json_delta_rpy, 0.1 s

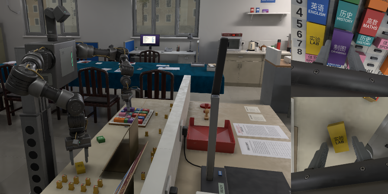R 370 -550 49, 0 0 -100, -89 -46 0, 54. L 493 216 56, 12 -2 -99, -12 -99 0, 37. Base. Camera 782 -1626 678, -9 96 -28, 100 9 0

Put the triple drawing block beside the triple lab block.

{"right": {"position": {"x": 0.3, "y": -0.2, "z": -6.8}}, "left": {"position": {"x": 0.3, "y": -0.2, "z": -4.4}, "grip": 0.26}}
